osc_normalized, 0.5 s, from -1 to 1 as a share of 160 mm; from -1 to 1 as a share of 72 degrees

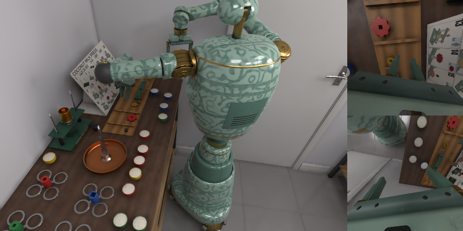R 313 161 314, 0 -1 -100, 0 100 -1, 110. L 313 480 89, -13 12 -98, 67 74 0, 29. Base. Camera -765 526 892, 71 -23 -67, -28 -96 4

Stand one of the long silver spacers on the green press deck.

[0.000, 0.000, 0.000, 0.000, 0.000, 0.000, -1.00, 0.341, -0.076, 0.182, 0.009, 0.005, 0.106, 0.42, 0.000, 0.000, 0.000]
